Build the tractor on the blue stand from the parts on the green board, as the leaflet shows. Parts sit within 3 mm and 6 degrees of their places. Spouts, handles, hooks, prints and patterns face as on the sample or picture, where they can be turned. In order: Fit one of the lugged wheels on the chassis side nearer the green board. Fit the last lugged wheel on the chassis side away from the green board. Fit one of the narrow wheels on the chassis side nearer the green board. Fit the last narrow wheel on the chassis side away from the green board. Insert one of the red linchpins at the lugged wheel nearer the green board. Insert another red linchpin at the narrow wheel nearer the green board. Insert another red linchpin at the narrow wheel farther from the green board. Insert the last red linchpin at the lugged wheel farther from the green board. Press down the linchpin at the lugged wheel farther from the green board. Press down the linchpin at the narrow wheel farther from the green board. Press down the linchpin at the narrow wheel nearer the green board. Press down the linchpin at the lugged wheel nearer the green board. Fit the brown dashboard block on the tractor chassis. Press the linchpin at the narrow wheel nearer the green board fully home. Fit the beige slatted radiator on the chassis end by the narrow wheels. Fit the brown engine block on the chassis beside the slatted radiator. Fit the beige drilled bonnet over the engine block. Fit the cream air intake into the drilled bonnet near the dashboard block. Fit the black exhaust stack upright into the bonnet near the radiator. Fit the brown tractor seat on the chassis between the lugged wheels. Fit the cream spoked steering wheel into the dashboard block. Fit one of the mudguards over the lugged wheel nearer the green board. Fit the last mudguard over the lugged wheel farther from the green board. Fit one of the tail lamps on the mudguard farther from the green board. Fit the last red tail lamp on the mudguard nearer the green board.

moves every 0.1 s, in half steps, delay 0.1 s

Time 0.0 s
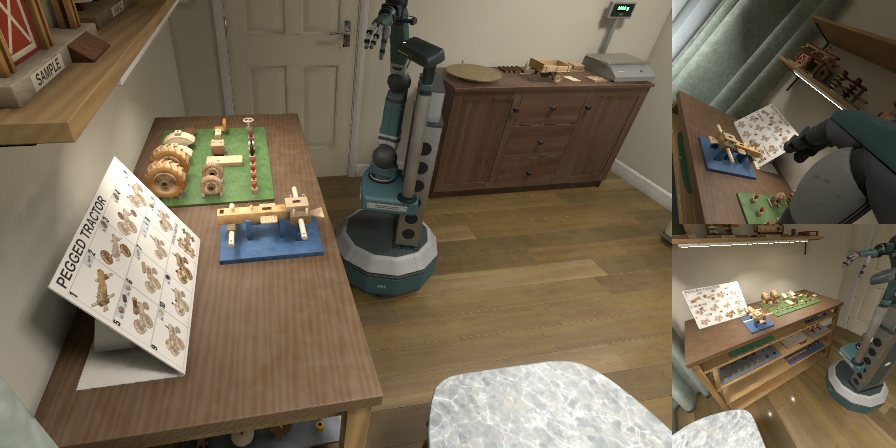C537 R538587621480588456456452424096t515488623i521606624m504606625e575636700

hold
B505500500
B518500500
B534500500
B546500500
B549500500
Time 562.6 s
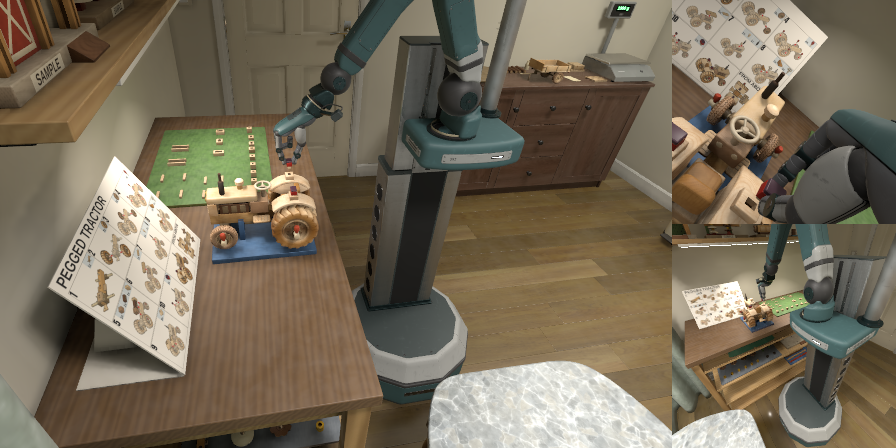C537 R474628494497600495402496483001t516535624i516558626m507545563e559509518

hold
R502500501
hold
R500502500
R499508497
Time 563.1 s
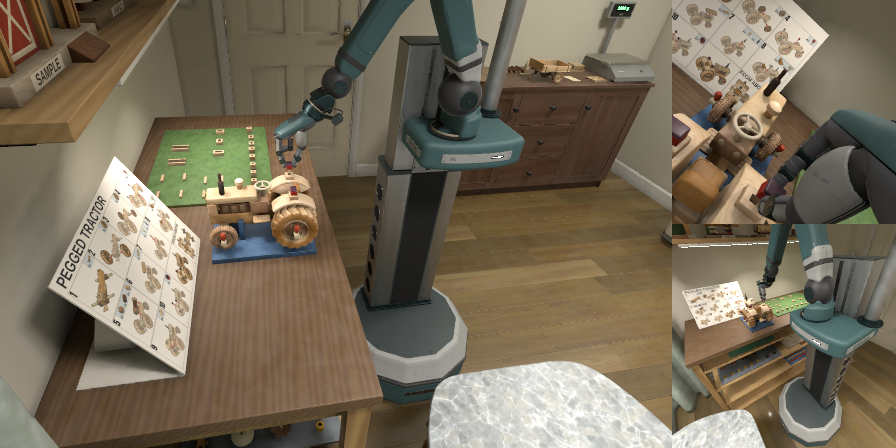C537 R474629494496600494402495483001t516535624i516558626m507545563e558510518

R501512498501498498500
R501514498
R501514498
hold
R500504500
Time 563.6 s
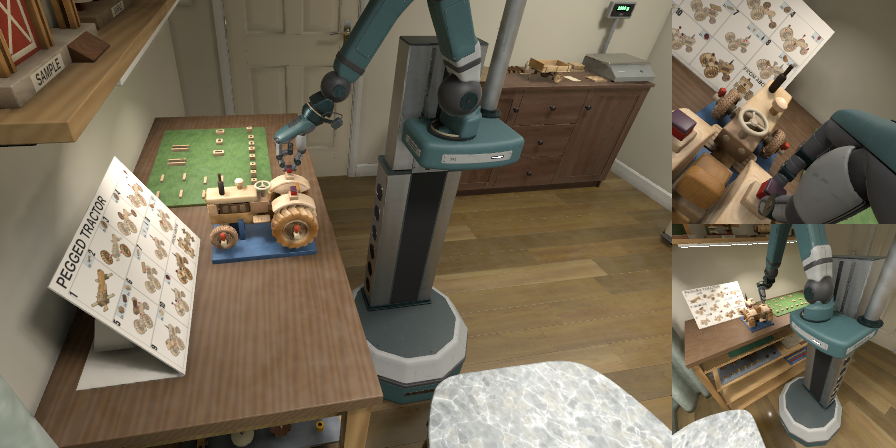C537 R475632493497600495402496482001t516535624i516558626m507545563e556511517

hold
hold
R501506498t502518494i503480492
R500508496t502519493
R500510496
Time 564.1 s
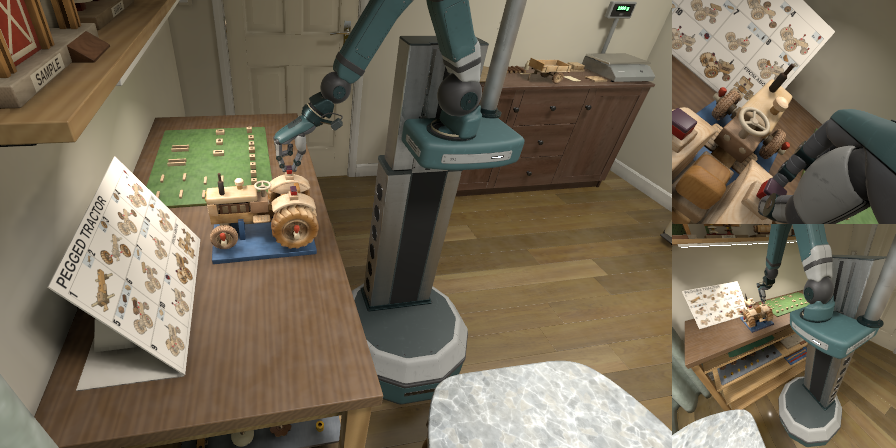C537 R474632493496600495402496482001t516535624i516558626m507545563e555511517

R502510496t503519493i503479491
R502510496
R500510496
R500510496
R502510496501500498500
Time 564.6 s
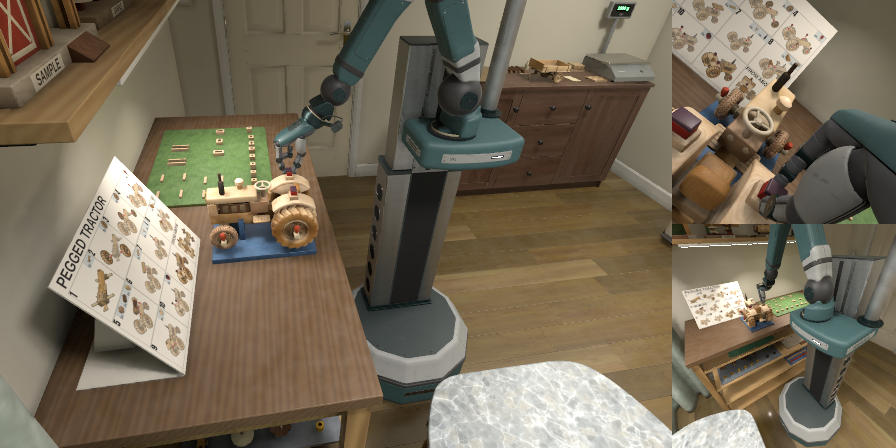C537 R474634492496600495402496482001t515535624i516558625m507545563e554511516

hold
hold
R501506498
R501502498
R501502498
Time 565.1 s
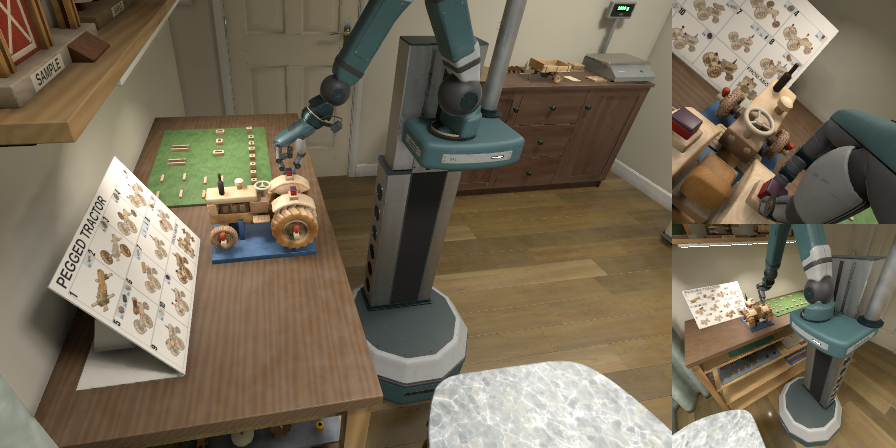C537 R474634492497600495402496482001t516535624i516558625m507545563e554511516

R501502498500500500500
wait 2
Rt501510497i501490497
Rt499500500i500499500
Rt500498500i500502500
Rt500496500i500504500
Rt501490499i500510499m500500502
Rt500484499i499516499m500497504
